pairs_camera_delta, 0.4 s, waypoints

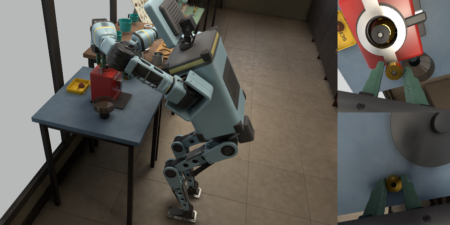R -275 -228 2057, -9 80 59, -97 -21 13, 26. L -356 -257 1670, -10 80 59, 70 47 -53, 33. Base. Camera 1837, 9 -80 -59

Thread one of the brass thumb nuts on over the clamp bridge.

R: position x=+1 y=-1 z=+1 grip=-26 | L: position x=+1 y=-1 z=+0 rotation rx=-0.8 ry=+5.5 rz=+4.2 grip=-33 | base forward=+0 left=+1 turn_left=+0.0
